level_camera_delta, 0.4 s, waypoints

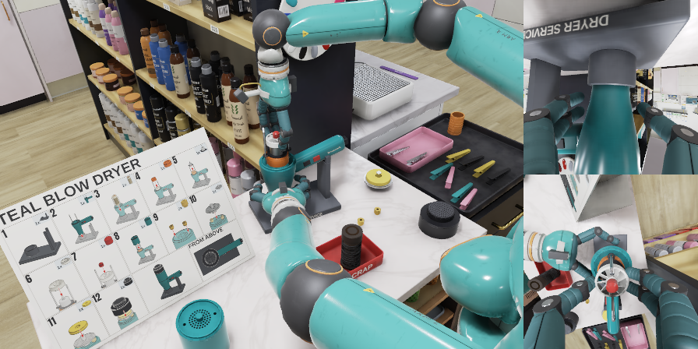R -7 520 816, -2 100 0, -38 -1 93, 38, tips 0 -28 145, 12 28 146, -12 27 147. L -11 650 813, -9 34 94, -100 -1 -9, 74, tips 0 46 145, 12 -45 147, -12 -45 147. Base. Camera 735, -5 60 80, 100 8 0

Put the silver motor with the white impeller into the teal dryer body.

R501493500500500500508t500495500i500505500m500505500 L500500500500500500501t500500500i500500500m500500500 B500500500
